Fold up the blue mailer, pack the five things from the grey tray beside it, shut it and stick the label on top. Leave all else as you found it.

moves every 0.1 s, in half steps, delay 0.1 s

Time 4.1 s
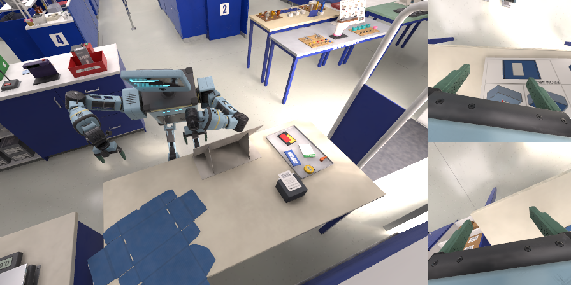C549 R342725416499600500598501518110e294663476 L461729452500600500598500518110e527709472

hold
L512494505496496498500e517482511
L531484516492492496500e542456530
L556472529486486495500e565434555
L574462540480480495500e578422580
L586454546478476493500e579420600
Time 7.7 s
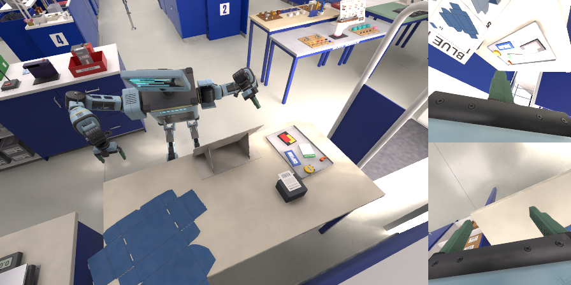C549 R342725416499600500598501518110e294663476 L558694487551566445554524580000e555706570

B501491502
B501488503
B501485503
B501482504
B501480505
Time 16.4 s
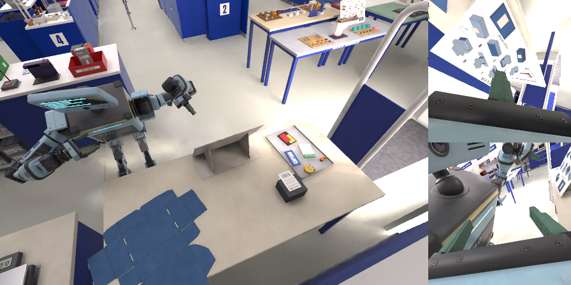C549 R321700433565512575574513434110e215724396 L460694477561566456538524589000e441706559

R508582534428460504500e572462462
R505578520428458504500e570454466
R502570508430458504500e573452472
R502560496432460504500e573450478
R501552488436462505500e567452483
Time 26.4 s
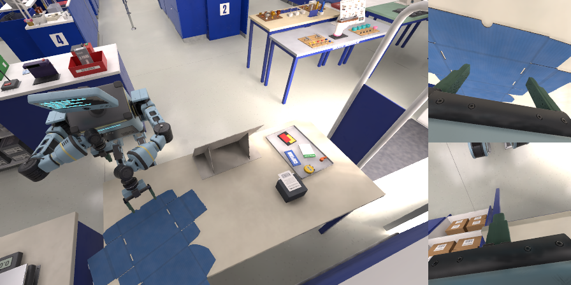C549 R325744428502600495593500537000e263698385 L400743353528589463580500560110e415701443

L526574455
L513562477
L504544492
L502530498
L500518500
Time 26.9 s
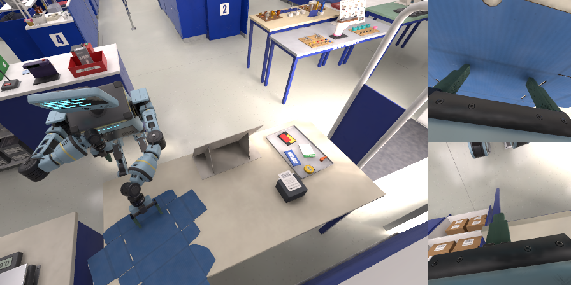C549 R325744428502600495593500537000e263698385 L405759342528588462580500560110e405709438

hold
hold
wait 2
R502500496
hold
hold
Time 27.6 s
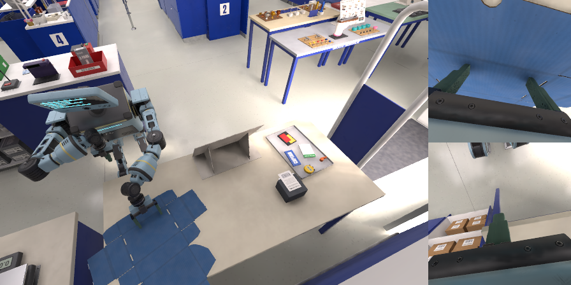C549 R325744428502600495593500537000e263698385 L405759342529588461580500560110e405710438

hold
L500522500
L498524502500500500500
L496524508
L493526518502502502500
L486526539506504504500
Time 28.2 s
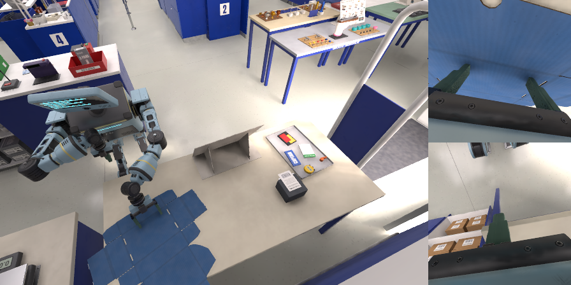C549 R325744428502600495593500537000e263698385 L405759342530586460580500560110e407710438

L481526555508506506500
L478526569510508507500
L474526579510508507500
L470526586512508507500
L470526588512508507500
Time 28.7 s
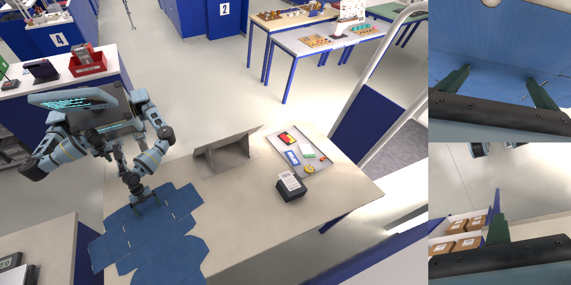C549 R325744428502600495593500537000e263698385 L399759358526588461584500555109e419709446

L470526588512510505500
L470526588512510505500
L470524588512510507500
L471524590512510507500
L472524588512510505500e528504531
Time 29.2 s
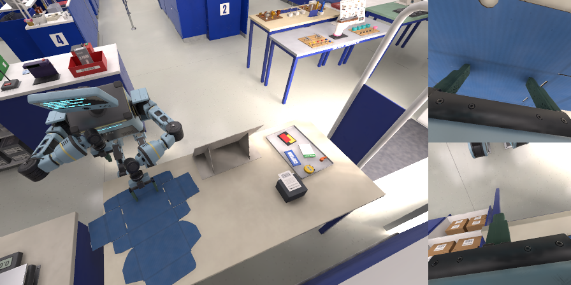C549 R325744428502600495593500537000e263698385 L391760379519591464588500548110e430709455

L470524588512510505500e526502529
L471524590512508505500
L471524590512508505500
L474522583512510505500
L476522575510508505500
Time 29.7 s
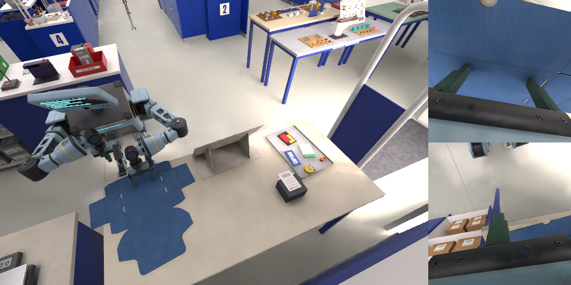C549 R325744428502600495593500537000e263698385 L383760401514594468591500541109e436708462

L481522561508506506500
L486520547508504506500
L491506528
R504502500 L497492510506502504500
R520510507 L507486480506500504500
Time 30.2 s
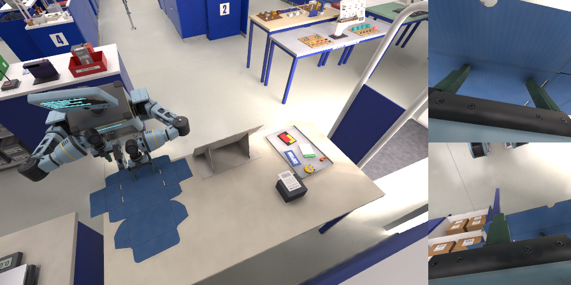C549 R325744428502600495593500537000e263698385 L379760412511595472593500537110e439708466

R541520514498500500500 L516486457508500504500
R553526519 L523494441510500505500
R557530519 L525502437512500505500
R555534519498500498500 L521510447510500503500
R549540519e553516515 L514516461508500502500
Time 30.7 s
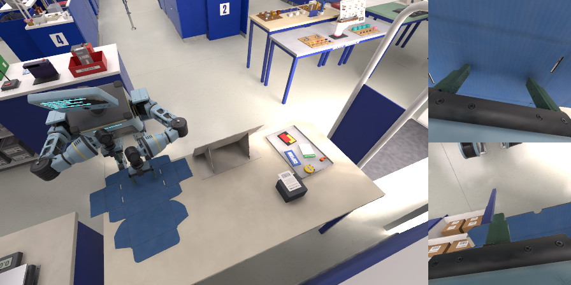C549 R337750432501600494593501537000e275700387 L384758399507598481593500537110e436707462

R543548516498500498500e543518514 L507520480
R537552512496500496500 L502522494
R526552509496500496500 L502526500
R518548505498500498500 L502532500
R510528499 L502534500
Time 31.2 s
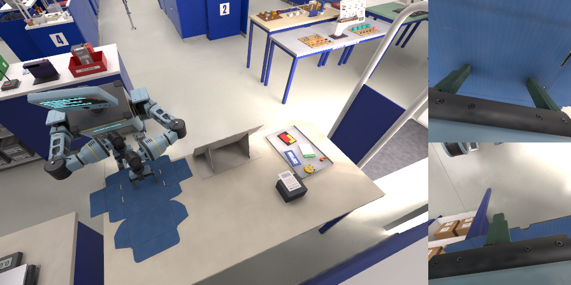C549 R346763436503600491593501537000e286706390 L386760395507598483593500537110e434709460

R504510498
hold
hold
R503502472486494493500
R503500450471488487500
R504494460473490489500
